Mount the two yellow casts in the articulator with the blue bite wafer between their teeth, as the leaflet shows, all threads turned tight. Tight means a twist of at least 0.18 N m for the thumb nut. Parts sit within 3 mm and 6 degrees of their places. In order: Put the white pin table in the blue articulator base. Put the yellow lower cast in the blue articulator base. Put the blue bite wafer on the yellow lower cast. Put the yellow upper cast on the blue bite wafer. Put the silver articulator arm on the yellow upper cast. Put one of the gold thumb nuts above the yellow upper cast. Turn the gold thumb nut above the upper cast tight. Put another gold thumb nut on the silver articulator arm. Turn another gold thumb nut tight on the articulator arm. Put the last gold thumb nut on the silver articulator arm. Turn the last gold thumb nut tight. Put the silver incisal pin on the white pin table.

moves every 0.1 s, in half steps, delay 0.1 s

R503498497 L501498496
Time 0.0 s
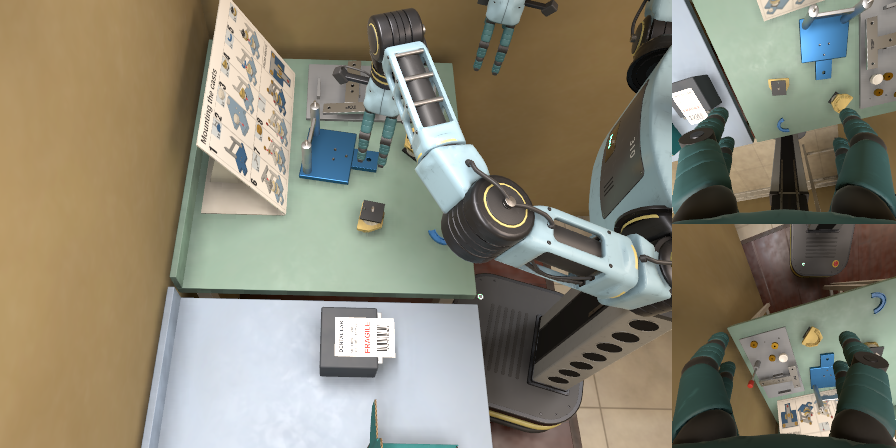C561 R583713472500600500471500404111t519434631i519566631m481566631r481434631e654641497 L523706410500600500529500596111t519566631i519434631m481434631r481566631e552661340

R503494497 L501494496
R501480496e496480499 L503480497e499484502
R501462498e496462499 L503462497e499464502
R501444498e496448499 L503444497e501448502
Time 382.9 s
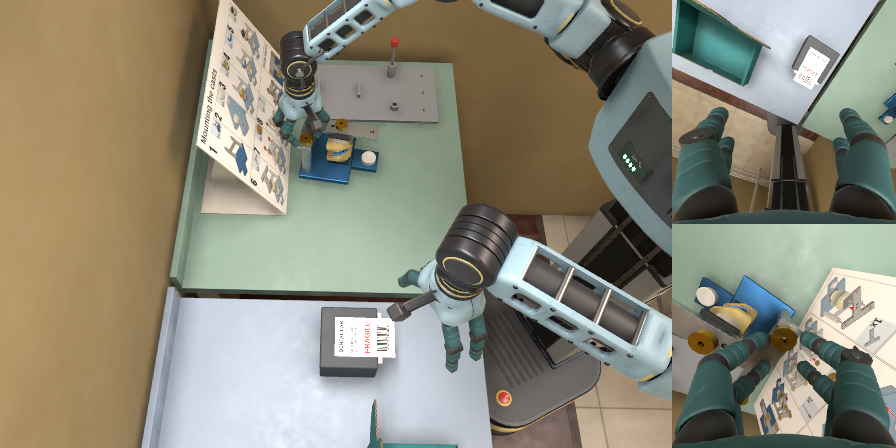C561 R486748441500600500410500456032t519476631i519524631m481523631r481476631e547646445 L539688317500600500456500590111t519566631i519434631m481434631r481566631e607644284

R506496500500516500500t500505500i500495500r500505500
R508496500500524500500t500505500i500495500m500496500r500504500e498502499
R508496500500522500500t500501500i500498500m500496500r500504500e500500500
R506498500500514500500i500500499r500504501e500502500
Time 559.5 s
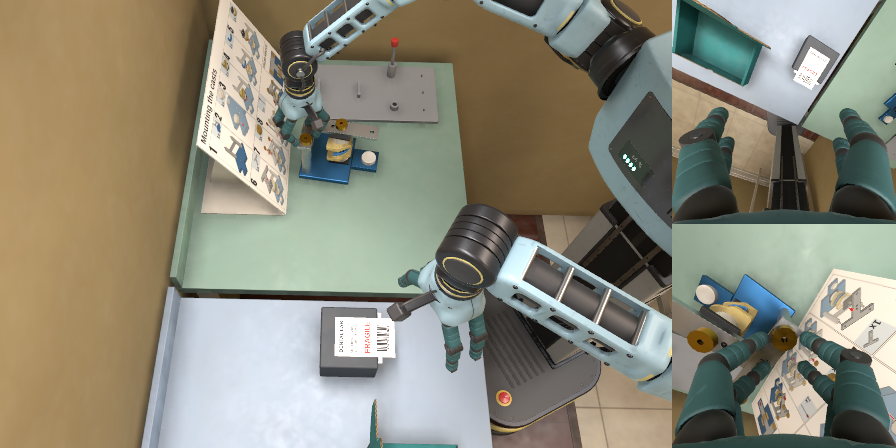C561 R486748441500600500411500454030t519477631i519523631m481523631r481477631e547646446 L539688317500600500456500590111t519566631i519434631m481434631r481566631e607643284

R506498500500516500500t500505500m500495500r500505500
R508498500502524501500t500501500m500498500r500502500
R508498500502522501500t500504499i500492498m500494498r500505499
R506498500500514500500t500507497i500485495m500489496r500510496
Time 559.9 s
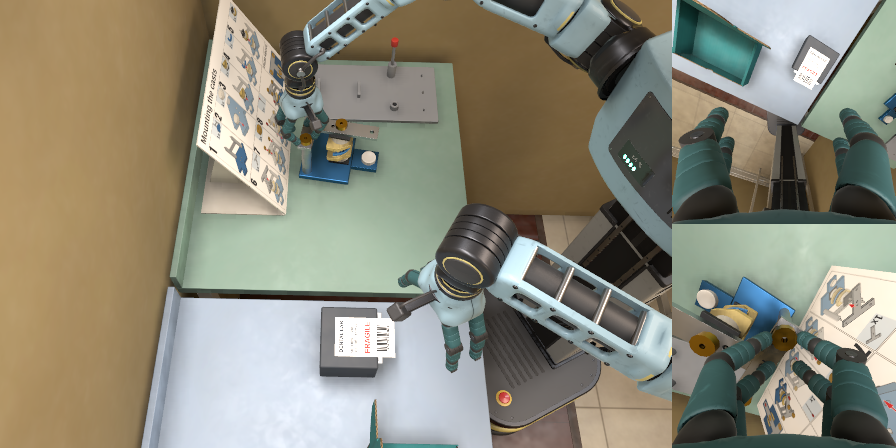C561 R486748441500600500408500461023t519481631i519520632m481517631r481483631e547646446 L539688317500600500456500590111t519566631i519434631m481434631r481566631e607643284

Rt500510496i500481493m500485494r500514494
hold
Rt500511497i500481493m500492497r500508497
hold
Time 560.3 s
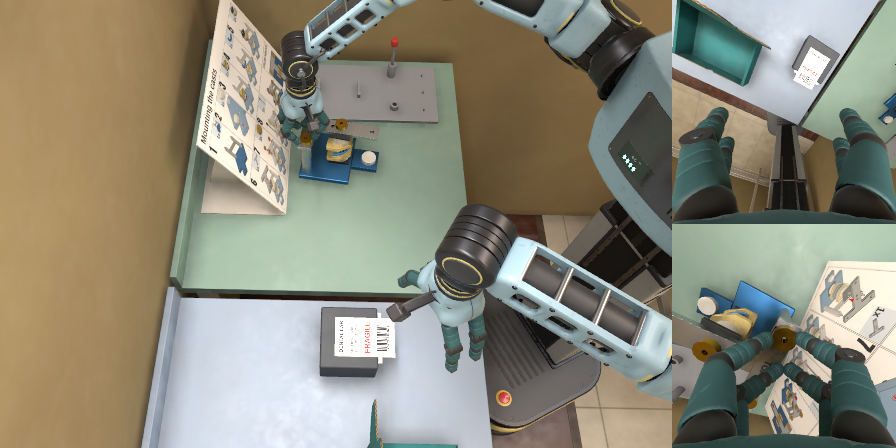C561 R486749441500600500406500467019t519483630i519519631m481506627r481493627e547646446 L538688317500600500456500590111t519566631i519434631m481434631r481566631e607643284

hold
Rt500505498i500490497m500498499r500503499
R502496499500496500500t500500499i500499500m500500499r500500499
R502496499500490500500t500497500i500502500m500502500r500498500
R501496498500482500500t500496500i500504500m500504500r500496500
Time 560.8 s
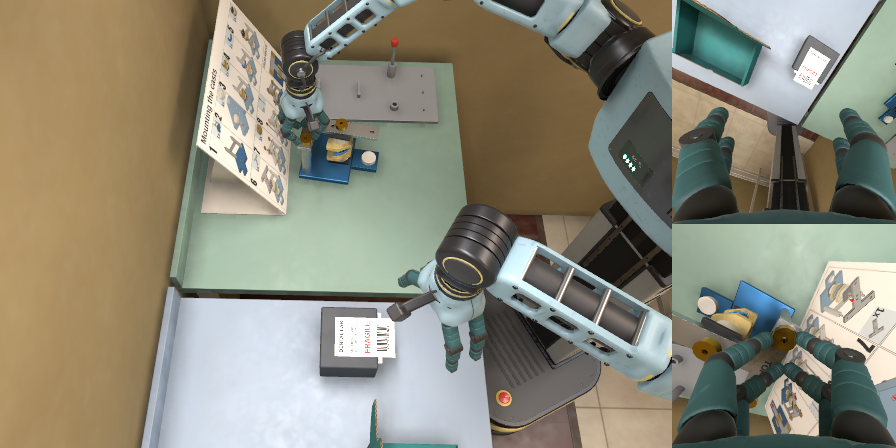C561 R486748441500600500406500465023t519481631i519520632m481507627r481492627e547646446 L538688317500600500456500590111t519566631i519434631m481434631r481566631e608643284

R501498498501480502500t500494500i500505499m500511501r500490501
R501498498501480502500m500513502r500488502
Rt500498500i500502499m500512503r500489503
R502498499500494500500m500508503r500492503
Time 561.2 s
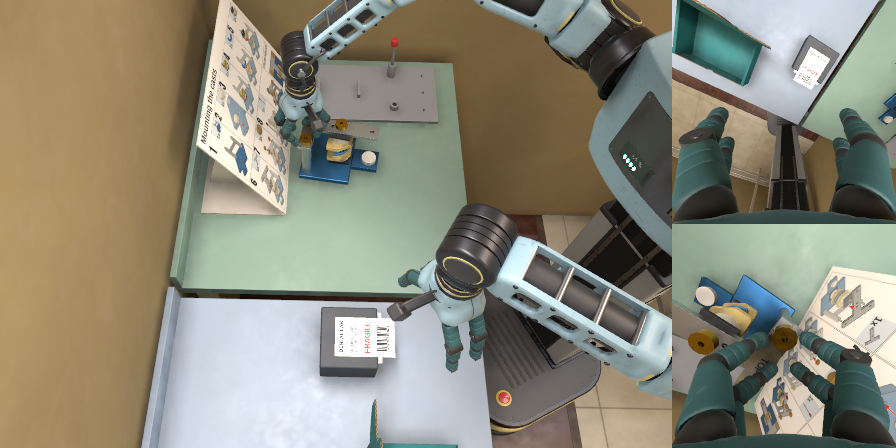C561 R486748441499600500411500455032t519476631i519524631m481518629r481482629e547646446 L539688317500600500456500590111t519566631i519434631m481434631r481566631e607643284

Rm500505502r500495502
Rm500503501
hold
Rr500498500
Rm500501500r500499500
Rt500504500i500495500m500495500r500504500
R504496499500502500500i500490500
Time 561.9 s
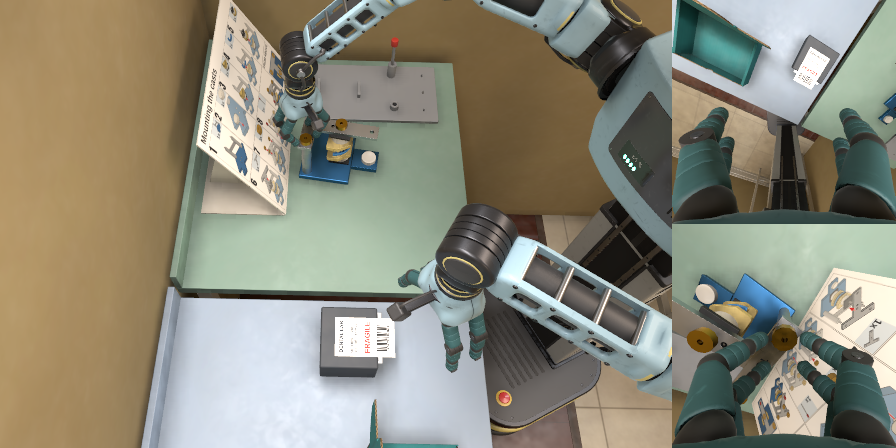C561 R486748441500600500411500454031t519476631i519524631m481523631r481477631e547646446 L539688317500600500456500590111t519566631i519434631m481434631r481566631e607643284

R504496499500506500500t500504500
R506496500500516500500t500504500i500499500m500495500r500504500
R508498500500524500500t500502500i500502500m500496500r500504500e501502502
R508498500500522500500t500499500r500504500e499504502
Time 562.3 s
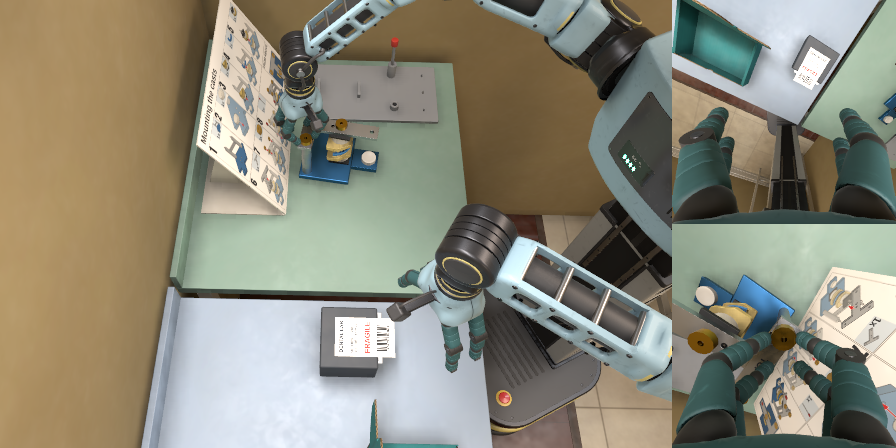C561 R486748441500600500409500459023t519480631i519520631m481517631r481482631e547646446 L538688317500600500456500590111t519566631i519434631m481434631r481566631e607643284

R506498500500514500500t500503499i500492498m500496499r500504499
R504498499500508500500t500508497i500484495m500490496r500510496
Rt500512496i500480493m500485494r500514494
hold
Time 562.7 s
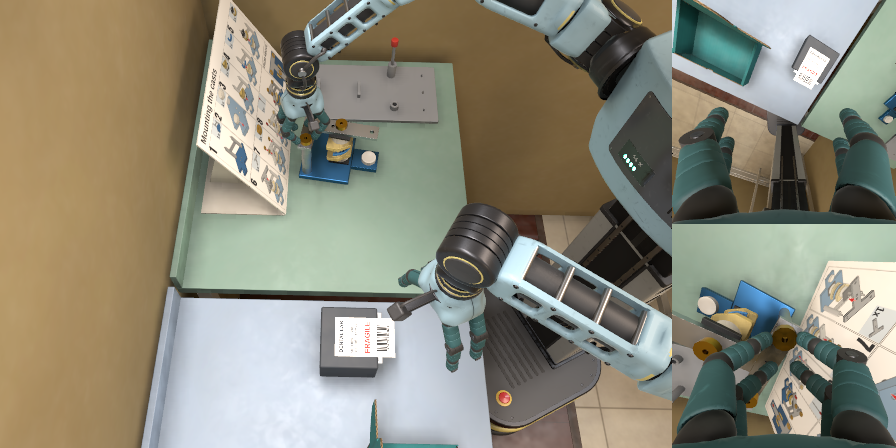C561 R486748441500600500405500467020t519482630i519519631m481511629r481488629e547646446 L538688317500600500456500590111t519566631i519434631m481434631r481566631e607643284

R504496499m500492497
Rm500495498r500505498
Ri500482493
hold
Rt500508497i500486495m500497498r500504498
R504496499500498500500t500503499i500495498m500499499r500501499
R502496499500494500500t500499500i500501500m500501500r500499500
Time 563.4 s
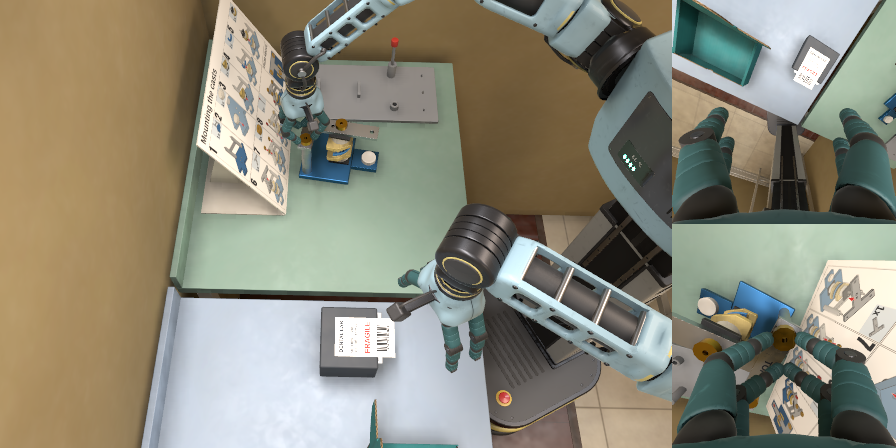C561 R486748441500600500405500468020t519482630i519519631m481506627r481493627e547646446 L538688317500600500456500590111t519566631i519434631m481434631r481566631e608643284

R502496499500488500500t500497500i500503500m500503500r500497500
R501498498500482500500t500495500i500505500m500505500r500495500
R501498498500480500500t500494500i500505500m500512502r500489502
R501498498500482500500t500496501i500503500m500513503r500488503
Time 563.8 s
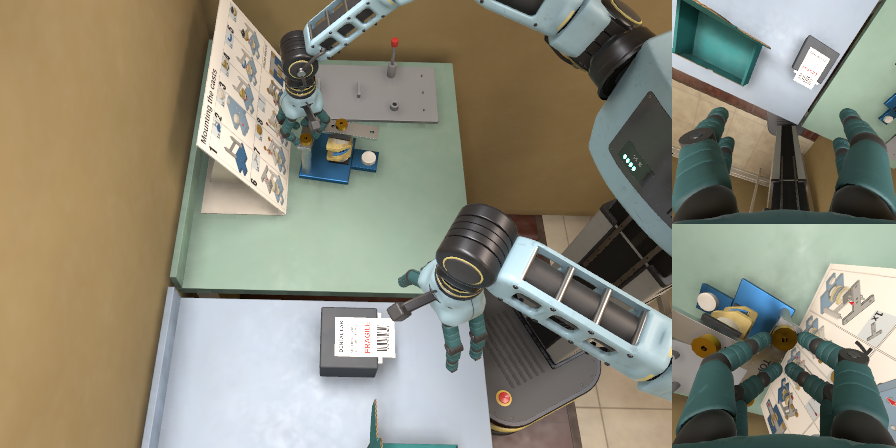C561 R486748441500600500408500461027t519478630i519522631m481509627r481490627e547646446 L539688317500600500456500590111t519566631i519434631m481434631r481566631e608643284

Rt500499501i500501500m500512503r500489503
hold
R504498499499498502500m500505501r500496501
hold
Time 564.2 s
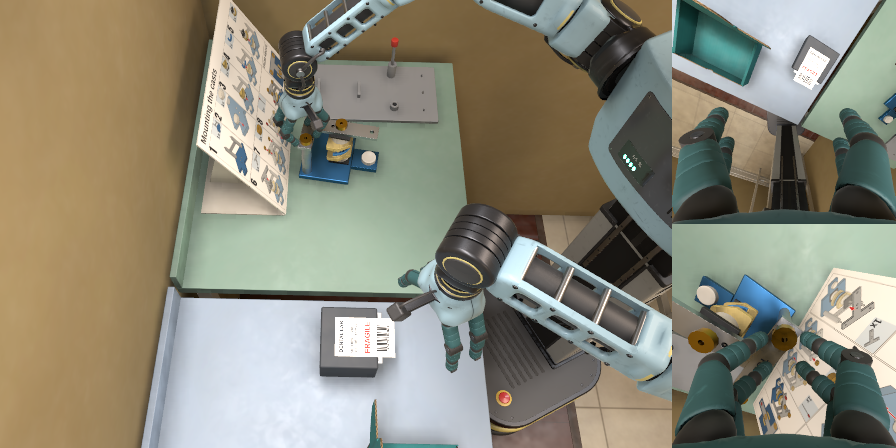C561 R486748441500600500411500455032t519476631i519524631m481522631r481478630e547647447 L538688317500600500456500590111t519566631i519434631m481434631r481566631e607643284

hold
hold
R502498499500504500500t500506500i500495500m500496501r500504501
R504498499500508500500
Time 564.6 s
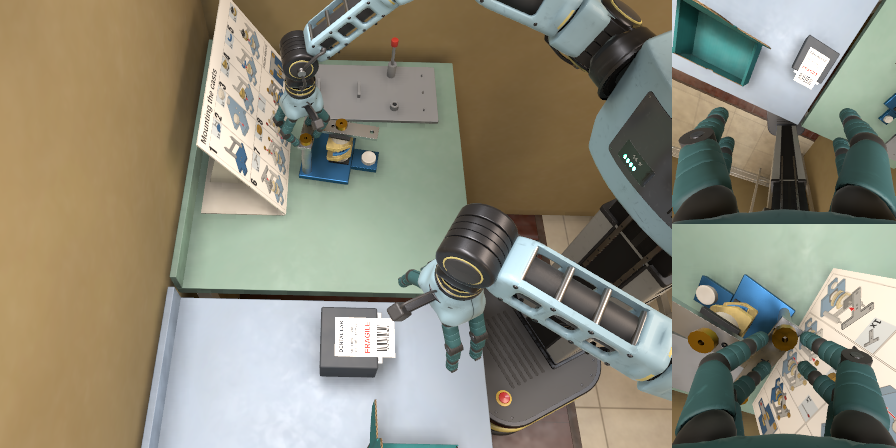C561 R486748441500600500411500455031t519476631i519524631m481523631r481477631e547646447 L539688317500600500456500590111t519566631i519434631m481434631r481566631e607643284

R506498500500516500500t500506500i500495500m500495500
R506496500500522500500t500501500i500495500m500494500r500505500
R506496500500518500500t500503499i500496499m500496499r500504499
Rt500507498i500490497m500491497r500509497
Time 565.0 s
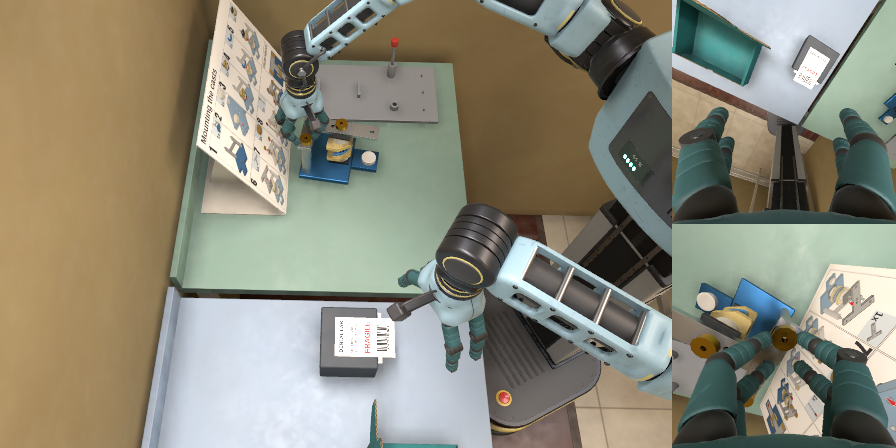C561 R486748441500600500406500465022t519481632i519520632m481517631r481483631e547646446 L539688317500600500456500590111t519566631i519434631m481434631r481566631e607643284

R504498499t500512495i500485494m500486494r500514494
Ri500484493m500487494r500513494
Rt500512496i500482494m500489496r500511496
Rm500494498r500506498
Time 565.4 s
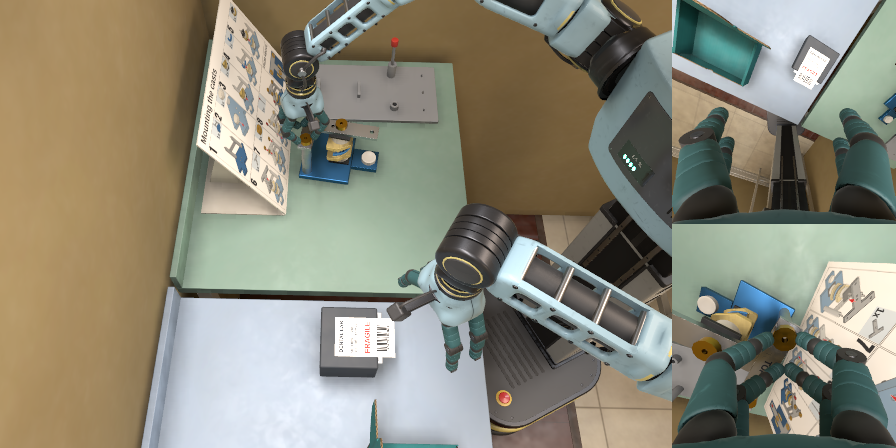C561 R486748441500600500406500466019t519483631i519519631m481506627r481494627e547646446 L539688317500600500456500590111t519566631i519434631m481434631r481566631e607643284

hold
Rt500509497i500487495m500497498r500504498
Rt500503499i500496498m500499499r500501499
R502496499500496500500t500499500i500501500m500501500r500499500
R501496498500490500500t500497500i500503500m500503500r500497500
R501498498502482501500t500495500i500505500m500505500r500495500
R501498498502480501500t500494500i500506500m500511502r500489502
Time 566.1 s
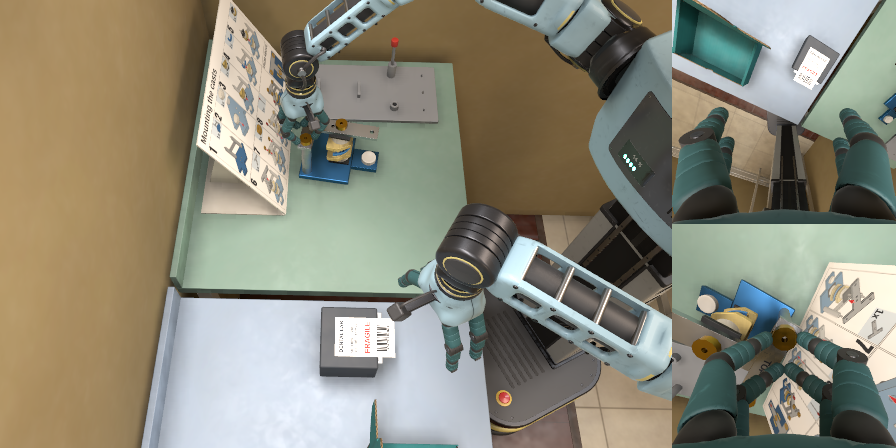C561 R486748441500600500407500464023t519481631i519521631m481508627r481492627e547646446 L539688317500600500456500590111t519566631i519434631m481434631r481566631e607643284

R502498499500480500500i500502500m500512503r500488503
R502498499t500498500m500511503r500489503
Rm500508502r500492502
Rt500501500
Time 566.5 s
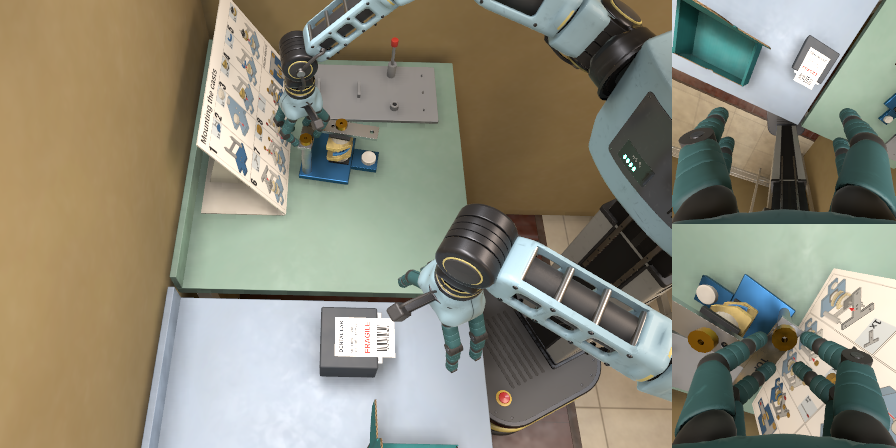C561 R486748441500600500412500453032t519475631i519524631m481520630r481480630e547647447 L539688317500600500456500590111t519566631i519434631m481434631r481566631e607643284

hold
hold
R504496499502502501500t500505500i500495500m500496501r500504501
R504496499502506501500t500505500
R506496500500516500500t500505500i500495500m500496500r500504500
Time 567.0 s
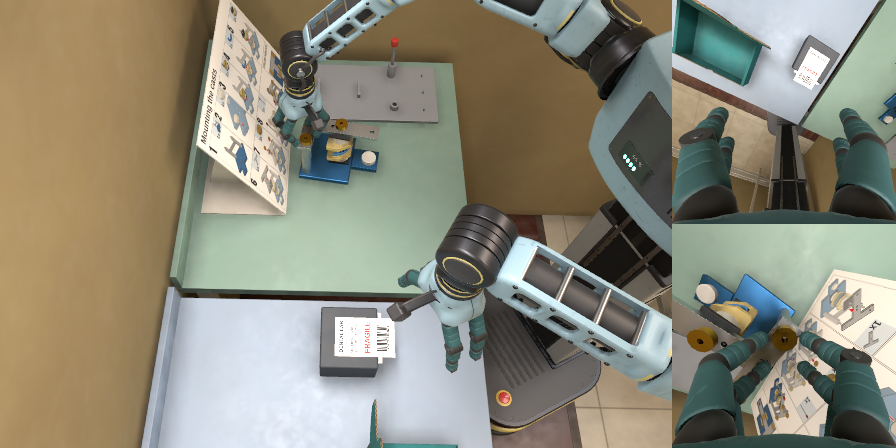C561 R486748441500600500411500454027t519478631i519522631m481522631r481478631e547646447 L539688317500600500456500590111t519566631i519434631m481434631r481566631e607643284

R506498500500524500500t500505500i500495500m500495500r500505500
R506498500500522500500t500502499i500496499m500497499r500504499
R506498500500514500500t500506498i500490497m500491497r500509497
Rt500510496i500485494m500486495r500514495
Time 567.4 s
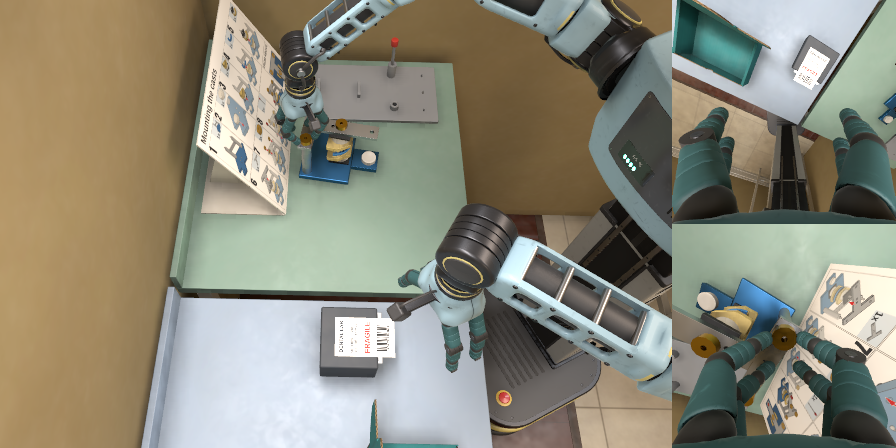C561 R486748441500600500407500464022t519481631i519520632m481517631r481483631e547646446 L539688317500600500456500590111t519566631i519434631m481434631r481566631e607643284

Rt500511496i500483493m500486494r500514494
Rt500511496i500482493m500489495r500511495
Rm500494498r500506498
hold
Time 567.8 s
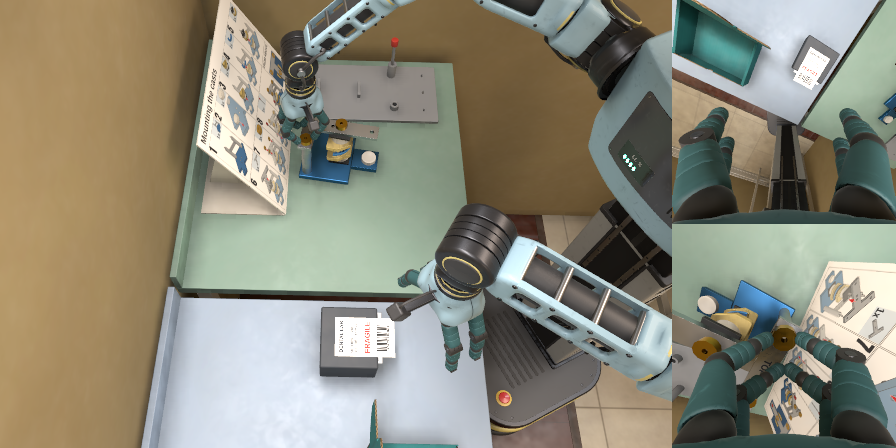C561 R486748441500600500406500466019t519482631i519518631m481506627r481494628e547646446 L538688317500600500456500590111t519566631i519434631m481434631r481566631e608643284

hold
Rt500506499i500491498m500497499r500502499
R502496499500496500500t500501500i500501500m500500499r500500499
R502496499500490500500t500498500i500502500m500502500r500498500
R501498498499482502500t500496500i500504500m500504500r500496500
R501498498499480502500t500494499i500505499m500510501r500490501
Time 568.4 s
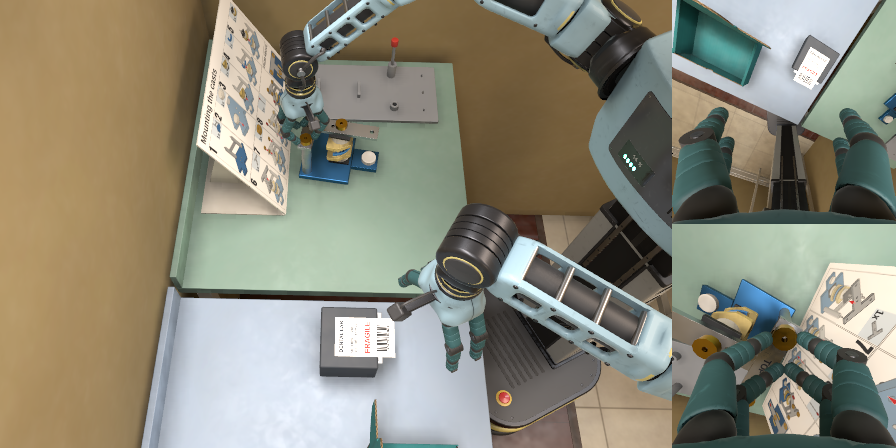C561 R486748441500600500408500461024t519480631i519521631m481508627r481492628e547646446 L539688317500600500456500590111t519566631i519434631m481434631r481566631e608643284

R501498498500480500500t500494500m500512503r500488503
Rt500498500i500501500m500512503r500488503
hold
Rm500505501r500494501
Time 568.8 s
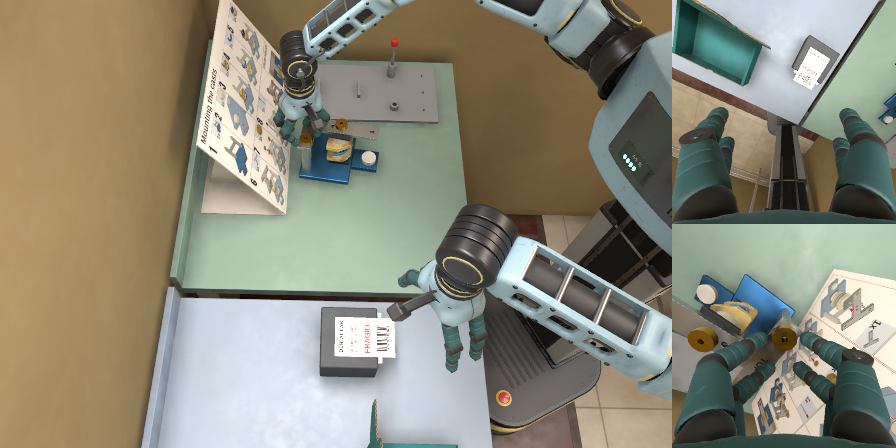C561 R486748441500600500412500453032t519476631i519524631m481519630r481481630e547647447 L539688317500600500456500590111t519566631i519434631m481434631r481566631e607643284

Rm500503501
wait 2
R502498499499502502500t500504500i500495500m500495500r500504500
R504498499499506502500
R506498500500516500500t500504500i500495500m500495500
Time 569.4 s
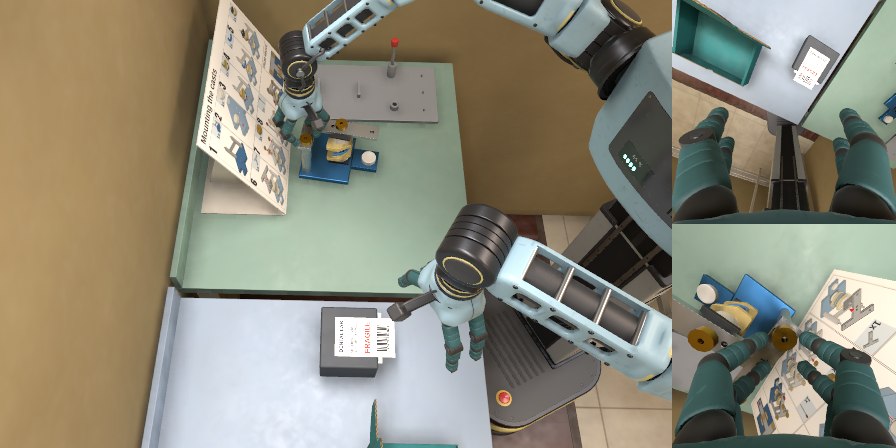C561 R485748441500600500411500454027t519478631i519522631m481521631r481478631e547646447 L539688317500600500456500590111t519566631i519434631m481434631r481566631e607643284

R508498500502524501500t500504500i500495500m500495500r500504500
R508498500502522501500t500502500i500500499m500496500r500504500
R506498500500516500500t500499500
Rt500501500i500497499r500500501
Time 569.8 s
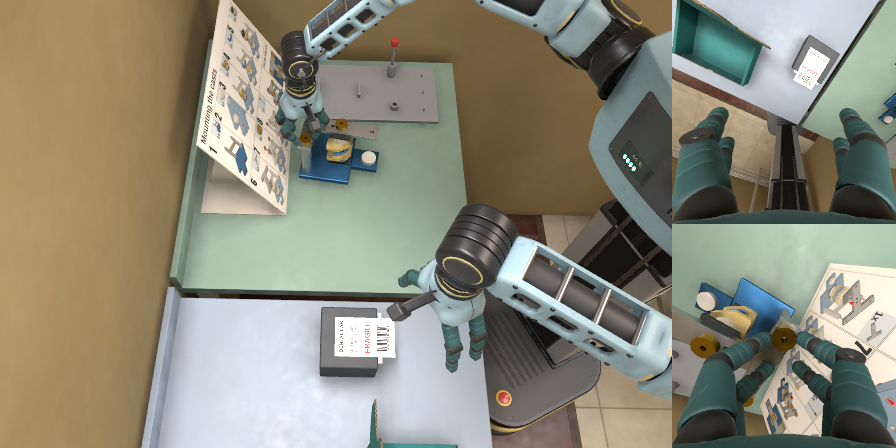C561 R486748441500600500407500464023t519481631i519520631m481516631r481483631e547646446 L539688317500600500456500590111t519566631i519434631m481434631r481566631e607643284

Rt500505498i500490497m500494497r500505498
Rt500510497i500484495m500488495r500511496
Rt500511496i500482494m500485494r500514494
Rm500489496
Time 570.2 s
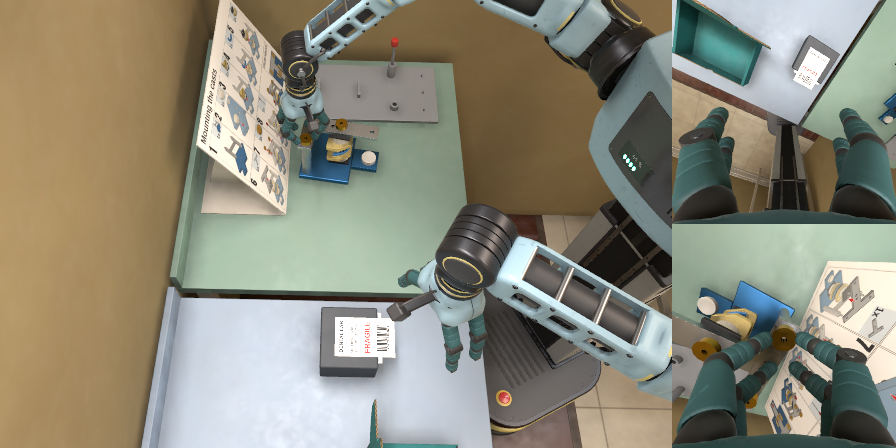C561 R486748441500600500406500467020t519482631i519518631m481508628r481489629e547646446 L538688317500600500456500590111t519566631i519434631m481434631r481566631e607643284

Rt500511497
Ri500483494r500505498
Rt500508497i500487495m500497498r500504498
R504498499500498500500t500503499i500495499m500499500r500501500
R502498499500494500500t500499500i500501500m500501500r500499500
R502498499500488500500t500496500i500503500m500503500r500497500
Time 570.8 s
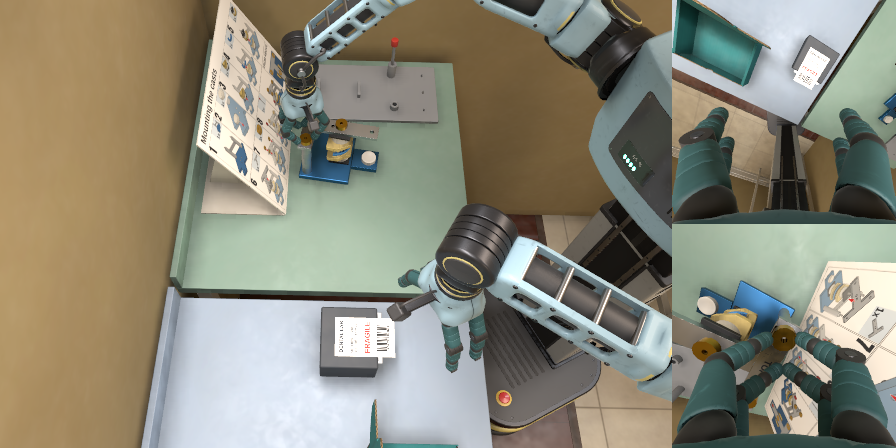C561 R486748441500600500406500466021t519482631i519519631m481505627r481492628e547646446 L539688317500600500456500590111t519566631i519434631m481434631r481566631e607643284

R501498498500484500500t500495500i500505500m500505500r500495500
R501498498500480500500t500494500i500505500m500513502r500490502
R501498498500482500500t500498500m500514503r500489503
Ri500501500m500512503r500490503
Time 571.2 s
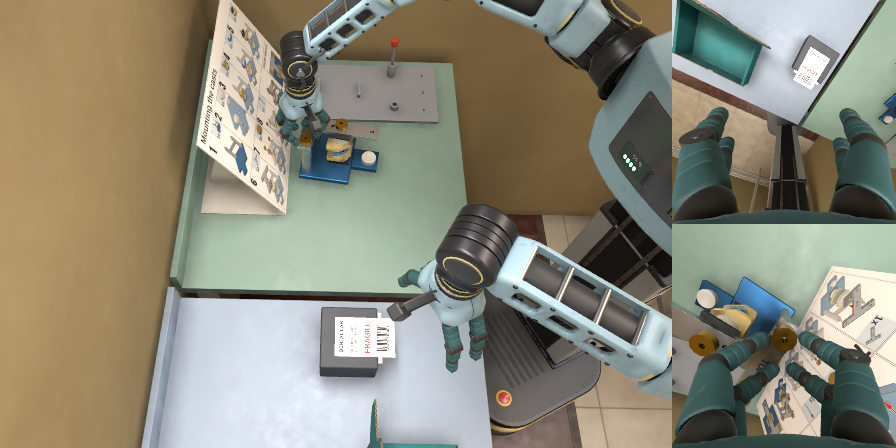C561 R486749441500600500410500457031t519476631i519524631m481512628r481485628e547646446 L539688317500600500456500590111t519566631i519434631m481434631r481566631e607643284

Rm500508502
R502496499501498502500m500505501r500496501
hold
hold
